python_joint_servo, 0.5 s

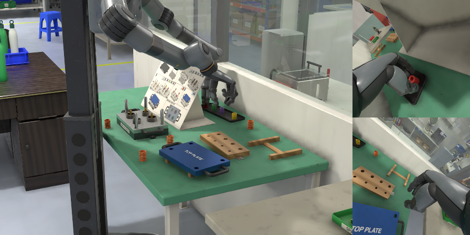R joints 17 79 -60 126 20 -36 57, 463 -221 252, 0 0 -100, 92 40 1, 24, tips 17 26 124, 25 67 124, 6 67 124, -13 40 66. L joints 19 46 -29 39 101 -73 -123, 395 465 38, 0 0 -100, -4 100 0, 30, tips 17 -23 124, 26 -70 125, 6 -70 125, -13 -40 67. Torso joints 925. Base. Camera 419 -2049 828, -6 94 -33, 100 7 -1
right.servo_j([0.304, 1.385, -1.041, 2.201, 0.341, -0.631, 0.988])
right.gripper.move(0.024)
right.move_thumb(0.017, 0.026, 0.124)
right.move_index(0.025, 0.067, 0.124)
right.move_middle(0.006, 0.067, 0.124)
right.move_ring(-0.013, 0.040, 0.066)
left.servo_j([0.339, 0.797, -0.506, 0.676, 1.767, -1.282, -2.144])
left.gripper.move(0.030)
left.move_thumb(0.017, -0.023, 0.124)
left.move_index(0.026, -0.070, 0.125)
left.move_middle(0.006, -0.070, 0.125)
left.move_ring(-0.013, -0.040, 0.067)
torso.move(0.925)
base.move(0.000, 0.000, 0.000)

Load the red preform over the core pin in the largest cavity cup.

right.servo_j([0.306, 1.385, -1.042, 2.199, 0.344, -0.630, 0.987])
right.move_thumb(0.017, 0.026, 0.123)
right.move_index(0.026, 0.068, 0.124)
right.move_ring(-0.013, 0.040, 0.067)
left.servo_j([0.360, 0.778, -0.510, 0.630, 1.758, -1.281, -2.163])
left.gripper.move(0.001)
left.move_thumb(0.017, -0.033, 0.124)
left.move_index(0.024, -0.058, 0.125)
left.move_middle(0.006, -0.061, 0.125)
